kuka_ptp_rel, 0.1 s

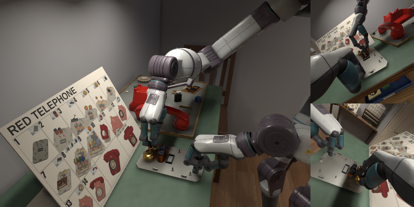R joints 50 31 -41 98 48 -64 -5, 713 -70 51, 3 3 -100, 71 71 4, 5, tips 19 44 153, 34 69 154, 9 69 153. L joints 34 40 -41 112 35 -44 10, 624 79 24, 20 -18 -96, -75 60 -27, 0, tips 30 -54 100, 25 -62 154, 8 -54 93. Torso joints 523. Base. Camera 925 523 503, -31 -84 -44, -94 34 1

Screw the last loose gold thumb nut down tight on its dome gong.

R: PTP_REL {A1 -1.87, A2 -2.44, A3 1.37, A4 1.62, A5 -9.45, A6 -4.04, A7 10.12}
R: GRIP(0.0)
R: SET_index({index_x -0.4, index_y -1.4, index_z -0.8})
R: SET_middle({middle_x 0.1, middle_y -1.4, middle_z -0.9})
L: PTP_REL {A1 -0.01, A2 0.03, A3 0.00, A4 -0.03, A5 0.05, A6 0.06, A7 -0.03}
L: SET_index({index_x -0.3, index_y -1.0, index_z 0.6})
